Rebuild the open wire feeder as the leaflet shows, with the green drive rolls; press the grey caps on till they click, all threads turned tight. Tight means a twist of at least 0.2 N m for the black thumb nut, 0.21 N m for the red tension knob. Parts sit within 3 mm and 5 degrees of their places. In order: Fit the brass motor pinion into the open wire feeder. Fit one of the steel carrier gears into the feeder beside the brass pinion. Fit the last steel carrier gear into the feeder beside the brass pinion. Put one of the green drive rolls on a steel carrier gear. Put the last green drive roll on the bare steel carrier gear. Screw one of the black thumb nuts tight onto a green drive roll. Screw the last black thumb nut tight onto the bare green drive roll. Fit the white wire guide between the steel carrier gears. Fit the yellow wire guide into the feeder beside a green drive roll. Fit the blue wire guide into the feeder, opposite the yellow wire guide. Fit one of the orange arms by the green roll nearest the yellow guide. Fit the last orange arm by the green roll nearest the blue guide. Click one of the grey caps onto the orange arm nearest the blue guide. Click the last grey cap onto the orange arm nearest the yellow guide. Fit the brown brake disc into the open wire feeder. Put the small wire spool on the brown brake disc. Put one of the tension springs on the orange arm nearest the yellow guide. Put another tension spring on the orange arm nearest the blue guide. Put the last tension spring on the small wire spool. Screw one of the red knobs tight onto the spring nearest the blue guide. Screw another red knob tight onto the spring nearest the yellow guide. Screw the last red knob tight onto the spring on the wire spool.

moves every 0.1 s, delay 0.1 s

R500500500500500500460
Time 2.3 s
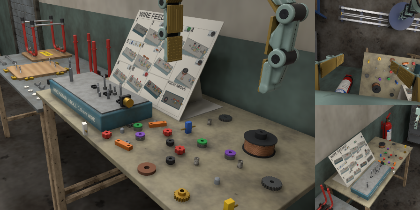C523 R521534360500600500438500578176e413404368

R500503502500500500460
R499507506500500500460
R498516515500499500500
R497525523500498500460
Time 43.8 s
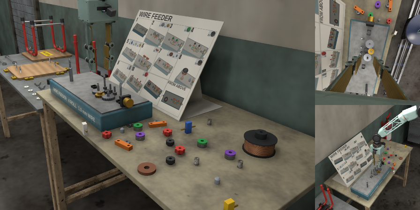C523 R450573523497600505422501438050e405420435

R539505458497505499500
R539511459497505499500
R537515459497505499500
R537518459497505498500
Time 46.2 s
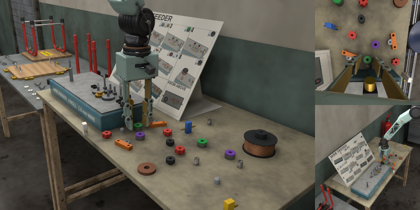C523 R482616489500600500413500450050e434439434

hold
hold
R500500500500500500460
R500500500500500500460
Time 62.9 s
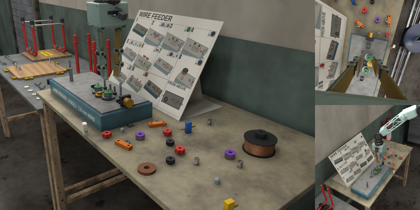C523 R462580511499600501429500430041e412422433

R536513462499491499500
R536514462499491499500
R535514462499491499500
R536514462499491499500
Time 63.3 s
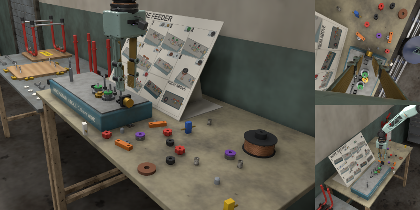C523 R478586495499600501439500421041e423423426

R536514462499491499500
R536514462499490499500
R536514462499491499500
R535515462499491499500
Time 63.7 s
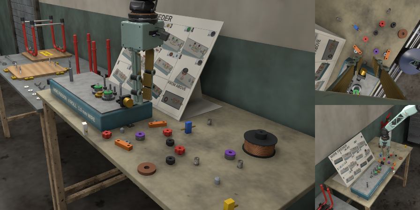C523 R491591482499600500450500414041e434426419

R534517463500491499500
R531520467500492499500
R527523472499493499500
R520524480499495499500
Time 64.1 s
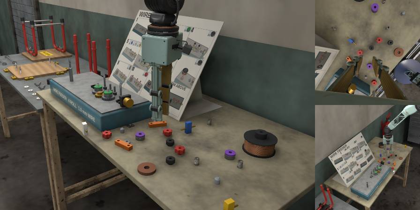C523 R507600466498600501462500408041e445431414

R513523488499497498500
R506518494
R501512498
hold
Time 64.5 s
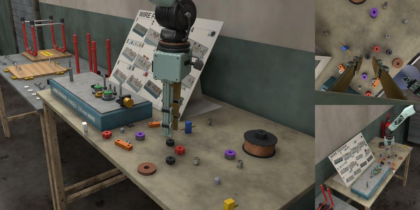C523 R510608462499600500465500406041e449435414

hold
hold
R500500500500500500500
hold
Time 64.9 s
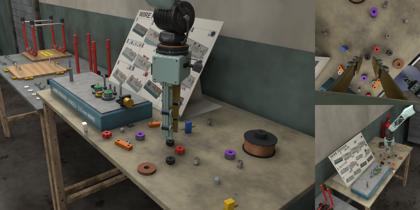C523 R510608462500600500464500407041e449435414

hold
R500504500
R500509500
R500515500
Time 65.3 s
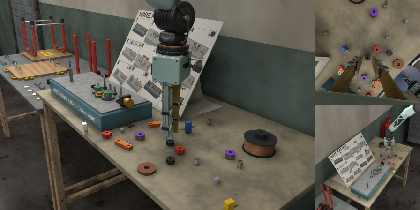C523 R510610462500600500464500407041e450436414

R500517500
R500514501
R500509501
R500504500
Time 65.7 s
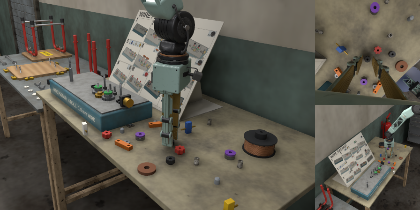C523 R510616462500600500464500407041e452440416

hold
hold
hold
R500500500500500500460
hold
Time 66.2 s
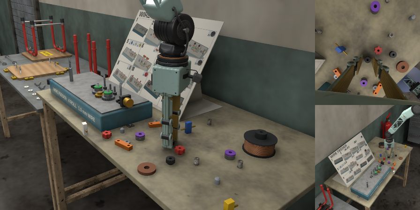C523 R510616462500600500464500407041e452440416

hold
hold
hold
hold
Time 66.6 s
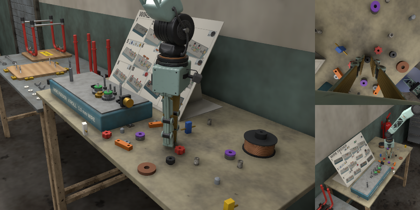C523 R510616462500600500464500407024e452440416

hold
hold
R500494500
R499485501
R495472504
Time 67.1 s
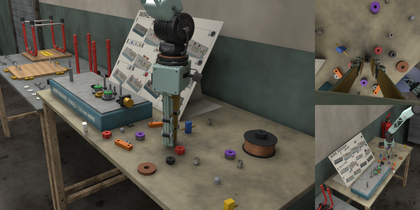C523 R510614462500600500464500407024e451438415

R491463509500499500500
R483458517
R476460523499498501500
R470466530499497501500
